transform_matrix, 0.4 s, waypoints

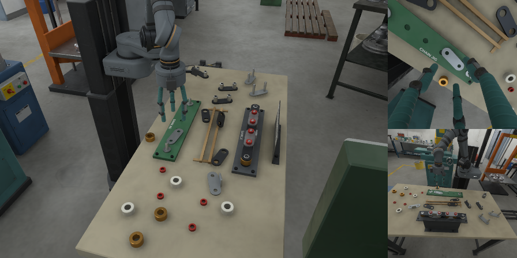R 353 -316 969, 0 0 -100, 99 -17 0, 68. Base. Camera 652 -1127 1581, -21 76 -62, 97 26 -1
matrix: 0.171 0.985 0.002 0.353 0.985 -0.171 0.000 -0.316 0.000 0.002 -1.000 0.969; gripper: 0.068
base: 0.000 0.000 0.000

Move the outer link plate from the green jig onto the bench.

matrix: 0.179 0.984 -0.015 0.346 0.984 -0.179 0.004 -0.317 0.001 -0.015 -1.000 0.877
